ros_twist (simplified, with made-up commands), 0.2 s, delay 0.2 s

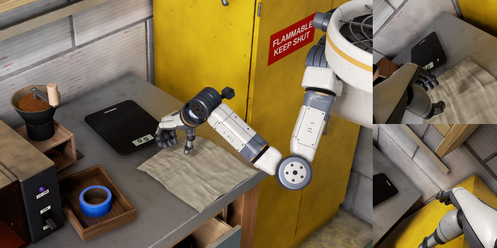R 462 80 357, 0 0 -100, 100 0 0, 96, tips 15 -12 123, 21 106 124, 4 106 125, -13 107 122, -28 104 102. L 365 350 58, -1 1 -100, -98 22 1, 36, tips 15 -22 124, 21 -73 125, 4 -72 125, -12 -73 122, -28 -75 109. Camera -358 1417 1081, 44 -67 -59, -83 -56 1

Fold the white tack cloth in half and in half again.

right_twist: {linear: {x: 0.000, y: 0.000, z: 0.000}, angular: {x: 0.00, y: 0.00, z: 0.00}}
right_gripper: {position: 0.096}
right_thumb: {thumb_x: 0.000, thumb_y: 0.000, thumb_z: 0.000}
right_index: {index_x: 0.000, index_y: 0.000, index_z: 0.000}
right_middle: {middle_x: 0.000, middle_y: 0.000, middle_z: 0.000}
right_ring: {ring_x: 0.000, ring_y: 0.000, ring_z: 0.000}
right_little: {little_x: 0.000, little_y: 0.000, little_z: 0.000}
left_twist: {linear: {x: 0.039, y: -0.015, z: 0.000}, angular: {x: 0.00, y: 0.00, z: 0.00}}
left_gripper: {position: 0.036}
left_thumb: {thumb_x: 0.000, thumb_y: 0.000, thumb_z: 0.000}
left_index: {index_x: 0.000, index_y: 0.000, index_z: 0.000}
left_middle: {middle_x: 0.000, middle_y: 0.000, middle_z: 0.000}
left_ring: {ring_x: 0.000, ring_y: 0.000, ring_z: 0.000}
left_little: {little_x: 0.000, little_y: 0.000, little_z: 0.000}
